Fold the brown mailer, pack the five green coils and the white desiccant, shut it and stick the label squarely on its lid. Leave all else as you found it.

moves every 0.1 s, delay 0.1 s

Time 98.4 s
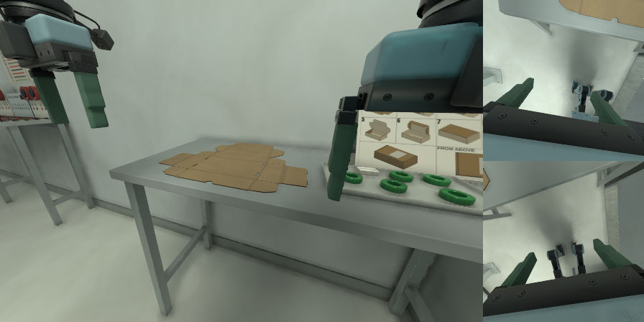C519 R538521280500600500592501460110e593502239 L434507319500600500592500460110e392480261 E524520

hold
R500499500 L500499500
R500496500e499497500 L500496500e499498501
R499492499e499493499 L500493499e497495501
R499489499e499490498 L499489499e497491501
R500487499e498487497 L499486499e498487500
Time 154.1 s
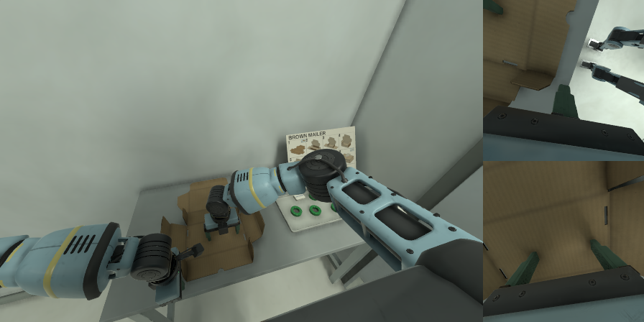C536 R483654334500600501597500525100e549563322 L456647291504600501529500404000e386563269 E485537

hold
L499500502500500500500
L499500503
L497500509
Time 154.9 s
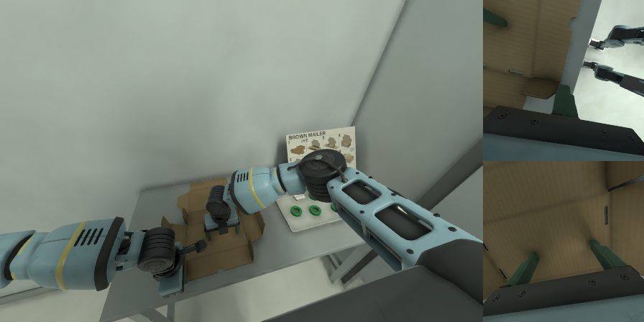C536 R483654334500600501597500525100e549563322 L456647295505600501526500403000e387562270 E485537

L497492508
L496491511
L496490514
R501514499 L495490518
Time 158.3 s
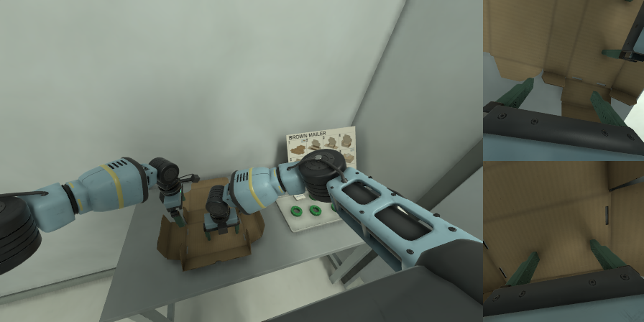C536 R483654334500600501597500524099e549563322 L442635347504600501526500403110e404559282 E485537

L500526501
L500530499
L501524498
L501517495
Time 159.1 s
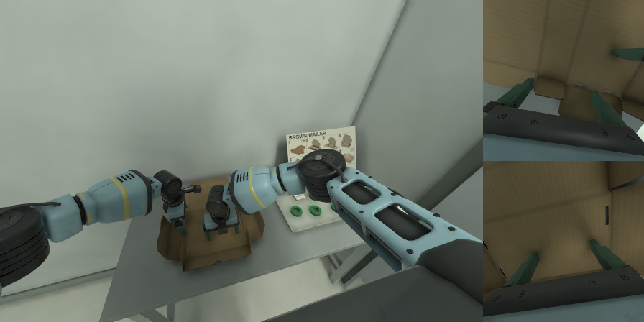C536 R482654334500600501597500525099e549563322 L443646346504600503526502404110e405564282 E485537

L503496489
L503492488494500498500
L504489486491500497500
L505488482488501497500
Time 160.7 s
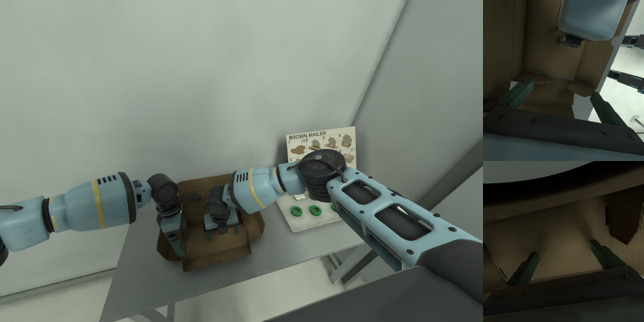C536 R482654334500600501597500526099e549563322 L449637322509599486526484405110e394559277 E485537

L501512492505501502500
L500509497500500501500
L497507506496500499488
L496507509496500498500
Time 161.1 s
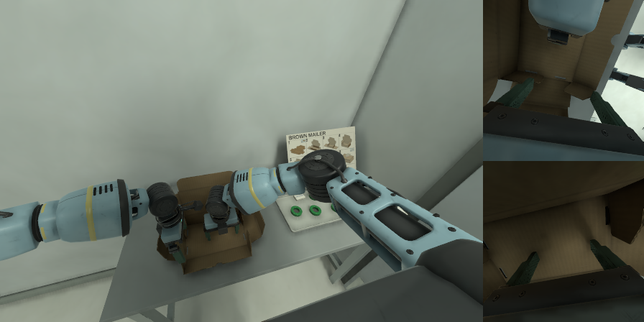C536 R482654334500600501597500525099e549563322 L450639319506600493526492404110e392559276 E485537

L496507509497500499484
L496509508498500500500
L497510507500500500490
L497510508
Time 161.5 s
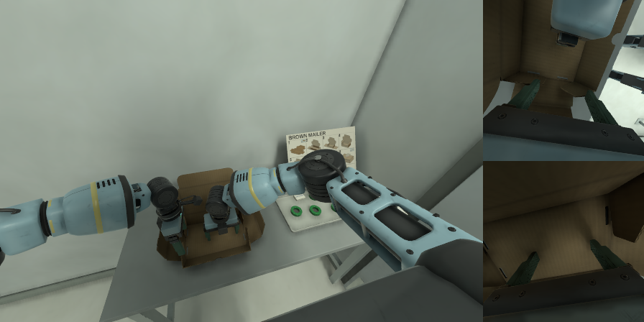C536 R482654334500600501597500525099e549563322 L449639322509599487525485404087e394560277 E485537

L497511507502500501490e503500502
L497512507504500502500
L497512505505500502492
L497513504504500501500
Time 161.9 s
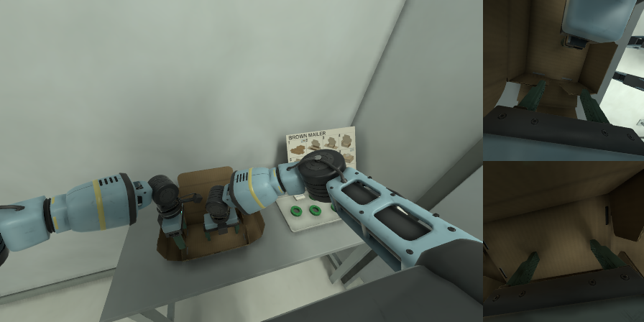C536 R482654334500600501597500525099e549563322 L449639325508599490526488404068e395559278 E485537

L497514502503500501489
L497514502501500501500
L498512501498500500488
L498512501
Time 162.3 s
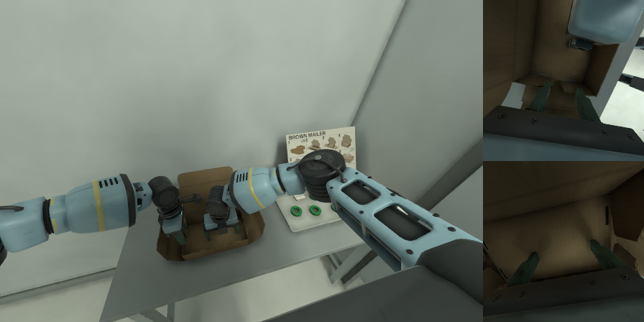C536 R482654334500600501597500525099e549563322 L448640326507600494526492404047e395559277 E485537

hold
L498508500
hold
hold
R503495499500501498481e499493501
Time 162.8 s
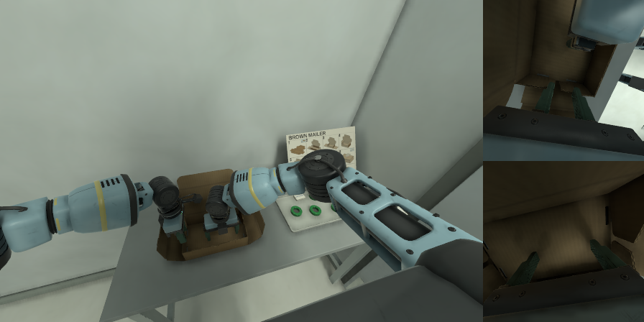C536 R482654334500600501597500525099e549563322 L448640326507599492526491404035e395560278 E485537

R503476499500501498460e503480504
R500456501500501499460e507470505
R502449501501500499472e511467504
R513453505505500501500e523466503
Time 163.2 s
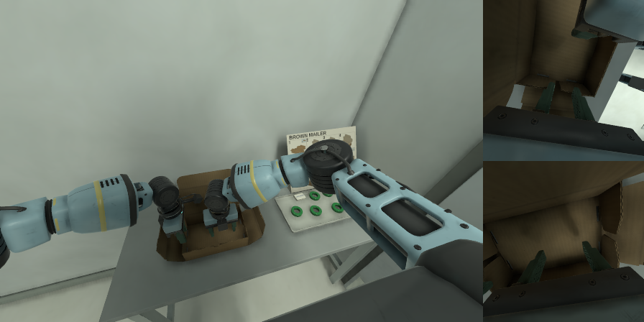C536 R483644333501600501597499525064e551555323 L449640326508599492526490404034e395560277 E485537

R526460510509501503500e537467502
R538472517513501505500e548473500
R546483522515500506500e555480496
R549490524517500507500e558488492
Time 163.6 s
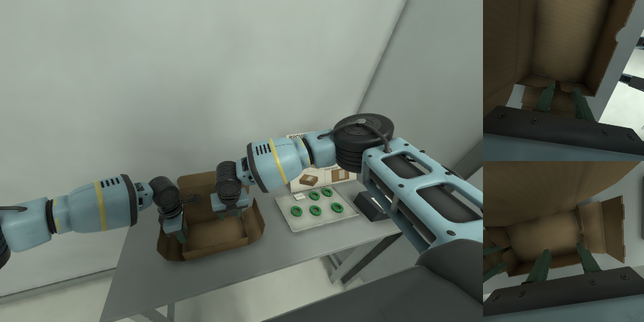C536 R493626337497599515597500524050e566541324 L448640326508599492526491404035e396560277 E485537

R550493524517500507500e558494488
R550500522517501506500e557503485
R550503523517501507500e555510481
R548510525518500507500e553519478
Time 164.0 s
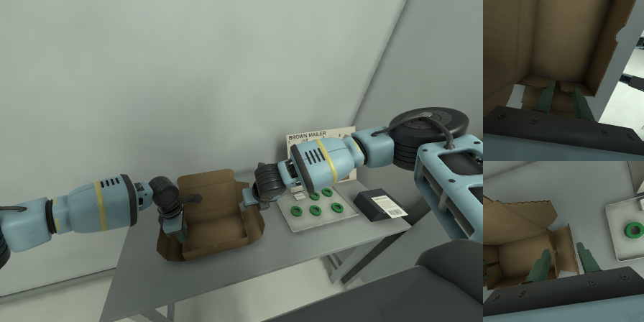C536 R515622347487591540597504524050e591538319 L448640326507599492526491404035e395560277 E485537

R544519525517500506500e547534476
R530532521516501505500
R516538517513501505500
R505528509508500503500
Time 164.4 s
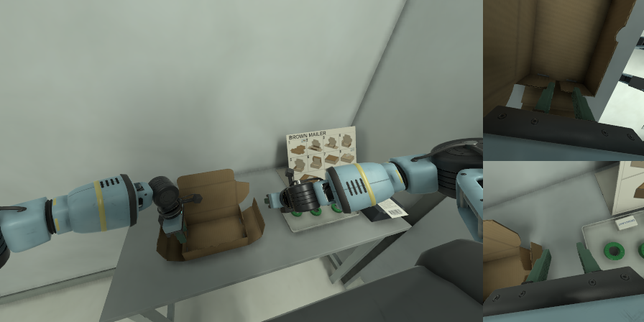C536 R533630357479576561597507524050e610550310 L448640326507599492526491404035e395560277 E485537

R501511504
hold
hold
hold
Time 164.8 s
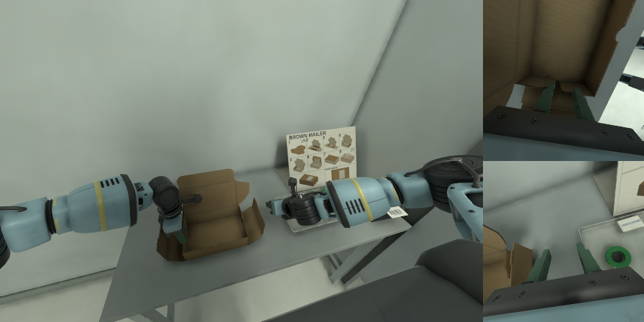C536 R535636360477571566597508525050e611557309 L448640326507599492526491404034e395560277 E485537

hold
R499502501
R499503501
hold
hold
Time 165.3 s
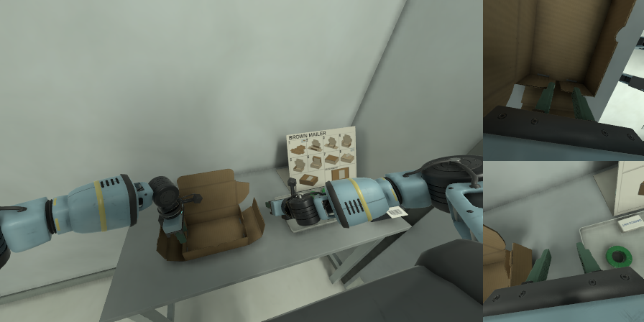C536 R534637360477571566597508525050e611557309 L448640326507599492526491404034e395560277 E485537

hold
R484502498499500503500
R469504495498501506500e482508510
R463504493497501509500e481510510
R465502493497500512500e486511506
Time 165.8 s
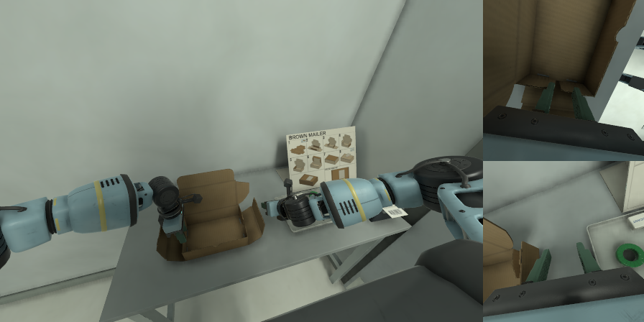C536 R528638359474571566596513524050e607559311 L448640326507599492526491404034e395560277 E485537

R472502493497500511500
R478500495498499510503
R481501496497499510500
R481502496497499510500
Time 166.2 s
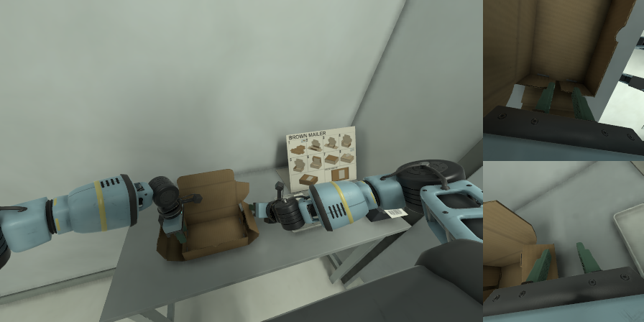C536 R516637356463568563593529523053e603563313 L448641326507599492526491404034e395560277 E485537

R475502494497500511500
R470502493497500511500e488513503
R470503493e481509507
R473504494500499499500e476505510
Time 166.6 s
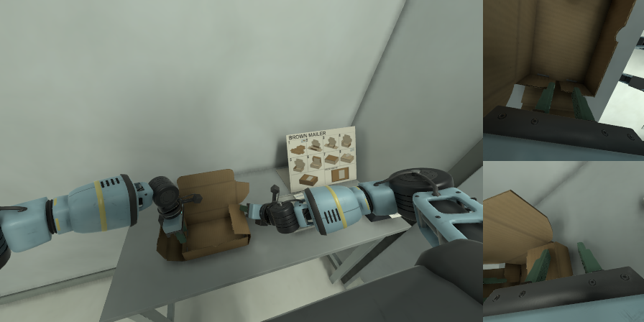C536 R505637353452564561587545521053e600569313 L448640326507599492526491404034e395560277 E485537

R479507496501499491500
R486509498503500485500
R492510499504500483500
R495514499504500483496
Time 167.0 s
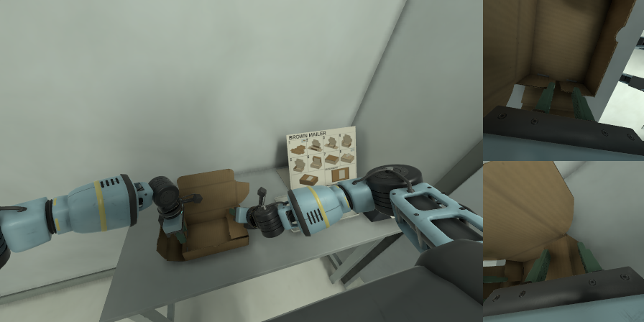C536 R496639351458567562591536523053e589569317 L448640326507599492526491404034e395560277 E485537

R498512501503500486500
R499510501502500489496e480498505
R500510501502500490500e481499504
R499511501502500491493e483501502
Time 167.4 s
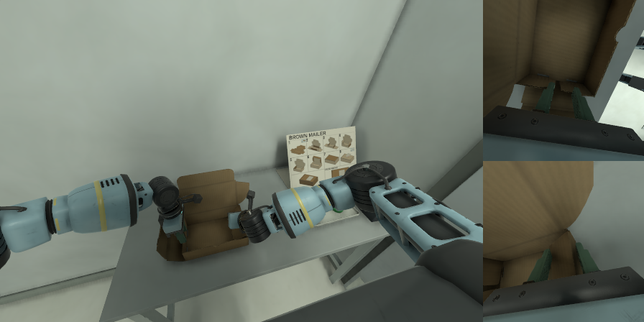C536 R495644351473571566596515524047e578569320 L448640326507599492526491404034e395560277 E485537

R500514501502500492495
R499516500501500493496
R501513500500500496496
R502508501499500499490
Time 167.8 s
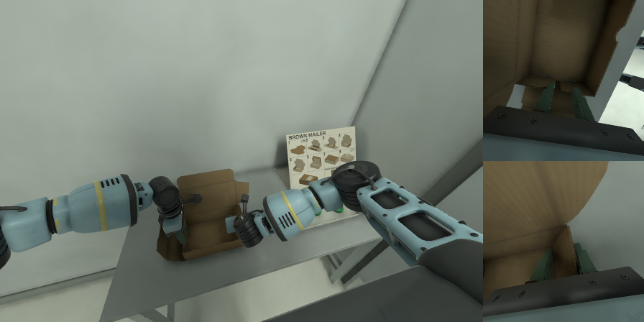C536 R496648351482571568597501524041e572570321 L448641326507599492526491404034e395560277 E485537

R503507501
R505506502500500501490
R506505502501499501490
R507504503501499501490
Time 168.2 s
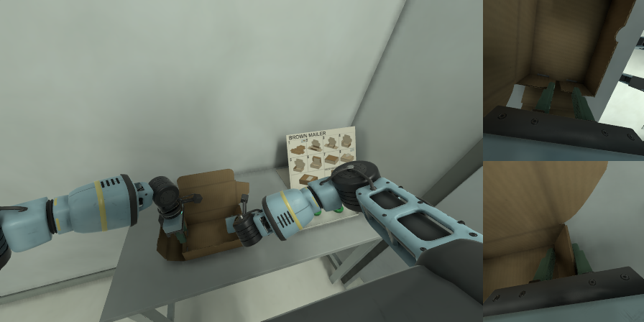C536 R497649351484572567597500524034e572570321 L448641326508599492526491404034e396560277 E485537

R507504503501500501490
R507503503501500500490
R506503503501500500490
R505503502502500500490
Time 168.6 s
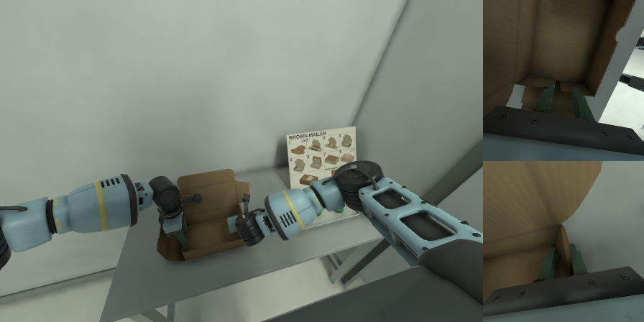C536 R498648351483573567597500524024e574570321 L449640326508599492526490404034e396560277 E485537

R504503502502500500490
R504503502501500500490
R503503502501500500490
R503503502501500500491
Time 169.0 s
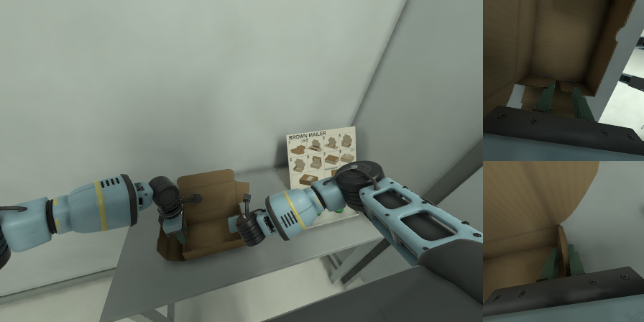C536 R499649352483572567597500524018e574570321 L448641326508599492526490404034e396560277 E485537

R502503502501500500492
R502503501501500500492
R502503501501500500492
hold
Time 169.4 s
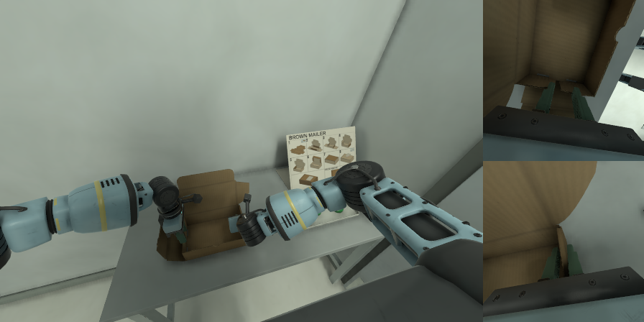C536 R499649352483572567597500524015e574570320 L448641326507599492526490404034e396560277 E485537

R501503501
hold
hold
hold
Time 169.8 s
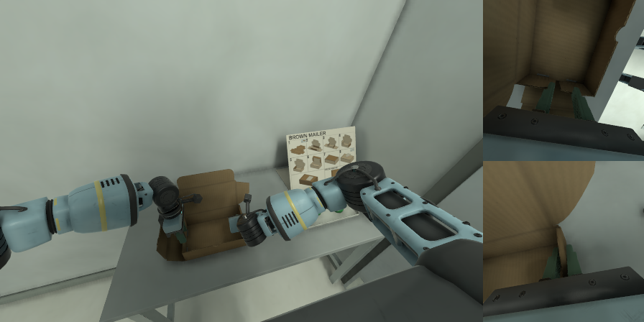C536 R499649352483572568597500524013e574570320 L448641326507599492526490404034e396560277 E485537

hold
hold
hold
hold
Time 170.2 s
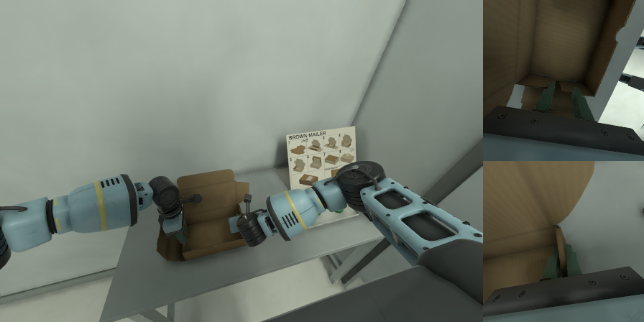C536 R499649352483572568597500524012e574570320 L448641326507599492526490404034e396560277 E485537

hold
hold
R499503501500500500490
hold
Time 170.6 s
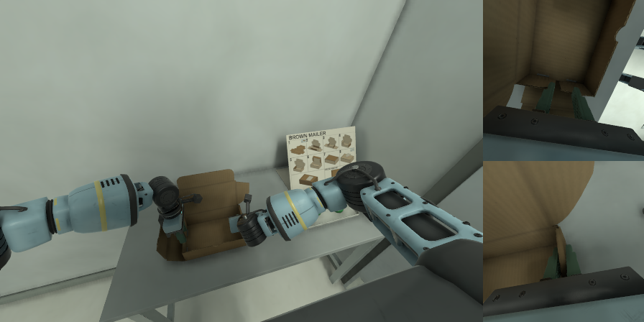C536 R499649352483572568597500524011e574570320 L448641326507599492526490404034e396560277 E485537

hold
hold
hold
hold
